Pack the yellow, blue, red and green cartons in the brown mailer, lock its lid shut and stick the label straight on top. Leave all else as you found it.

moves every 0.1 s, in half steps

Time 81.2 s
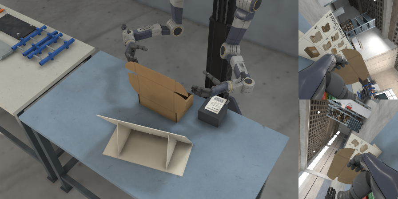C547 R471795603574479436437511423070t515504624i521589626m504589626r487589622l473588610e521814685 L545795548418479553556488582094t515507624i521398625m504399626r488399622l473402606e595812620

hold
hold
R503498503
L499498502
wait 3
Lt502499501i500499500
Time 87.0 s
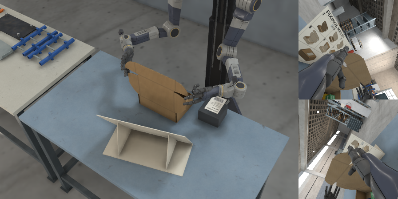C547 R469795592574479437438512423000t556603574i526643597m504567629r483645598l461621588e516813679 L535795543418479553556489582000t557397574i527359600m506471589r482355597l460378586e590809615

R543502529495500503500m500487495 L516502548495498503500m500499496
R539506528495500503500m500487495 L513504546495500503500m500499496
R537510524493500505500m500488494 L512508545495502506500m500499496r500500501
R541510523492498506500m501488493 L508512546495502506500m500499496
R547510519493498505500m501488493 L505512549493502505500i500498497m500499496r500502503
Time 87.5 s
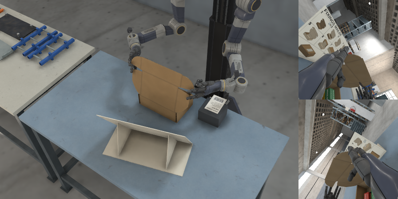C547 R478798600574479436436504424000t556603574i527644595m505547619r483649593l461621588e525814688 L539798554417479552554495584000t557397574i527358599m506470583r483351592l460378586e599813626

R549510516493496505500i501500500m500489492 L501510554492504506500i500497496m500499496r500505506
R555512510492494503500m500490492r499495506 L493510557493506508500m500499496r499506507
R558510503490492502500i501500501m498490491 L486510556496508507500i501496495m500498496
R557508499491492498500i499500500m500491491r499495506 L481508552501508508500i500498497m500498497
R549504492494494489500i498498503m501494492r499498503 L478504544508506512500i499500499m500498497r499502503
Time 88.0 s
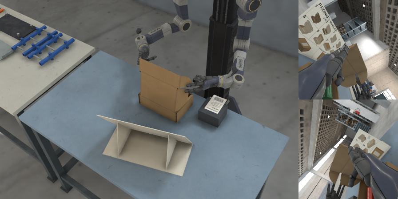C547 R491800602575475438436499423000t556603574i528646594m504531606r484647595l461621588e533814696 L538800567419476554555502584000t557397574i528356596m506467577r484352594l461378587e614815635

R546500484493492481500m501497494 L470498538517508514500i499502502m500498497
R537496479493492475500i499498503m501499495 L465494531522508514500i499500500m500498497r497504505l499499499
R524494476494492474500i499498502m500499496r498496504 L466494521522508514500i501498497m500498497r496506507
R511492481500490482500i500499500m500499495 L475494507516510506500l500499499
R495494493510486501500i499500499m500499496 L494492495502514491500i500497496
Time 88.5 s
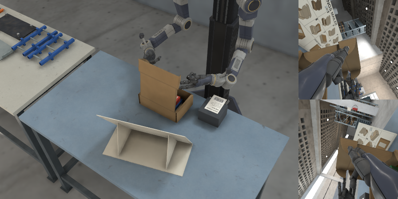C547 R496798597572461443441507420000t556603574i528644596m505529598r484646595l461621588e534814699 L531798571424462553559494581000t557397574i529358598m506464572r483355597l460378586e619814636

R482494506520484517500m500500496r498499501 L513492485490516478500i499497497r498502502
R475494513523484522500i499500501m500500496 L520496480485516471500i499498497r499501501
R474496512522484524500m500500496r498501499 L518498479485516471500i499499499r499500500
R474496509523484522500i499499502m500500496r499500500 L515494479485516471500i499501501r499499499
R469492505522484517500m500500496r499499502 L514492475492518472500r500499500
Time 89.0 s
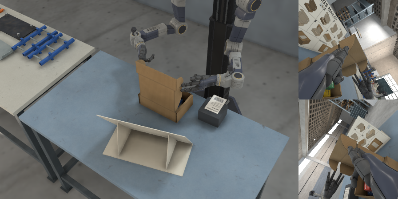C547 R489798600585489449450513414000t556603574i527644596m505528592r483647595l461621588e527815689 L536798566426489566567487573000t557397574i528356596m506464572r482355597l460377586e601814629

R463488500521482503500m500501496 L512488465504518477500i499501501
R459484496522482490500m500501496 L508486457516518482500
R457482492523482486500m500501496 L505482454520518483500
R455482490523482486500m500501496 L505480454520518483500
R457482492523484486500m500501496 L507482456520518483500e487466417
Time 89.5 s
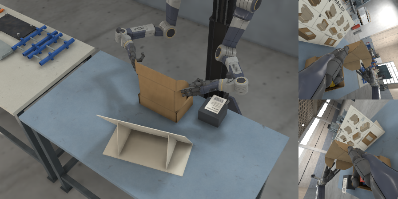C547 R478794598592490461467536413000t556603574i526644597m505530585r482645597l461621588e510810675 L538794554436490576574464557000t557397574i527356597m506464572r482355597l460377586e587806608

R458482490523484486500m500501496 L505482457521516481500e503468420
R459482489523484486500m500501496 L503482457521516481500e510466424
R463482484525484487500m500501496 L496484459520514480500e512462428
R470486477529488488500m500501496 L487486463520512477500e511460435
R475488471532490488500m500502496 L479488466521510473500e508458441
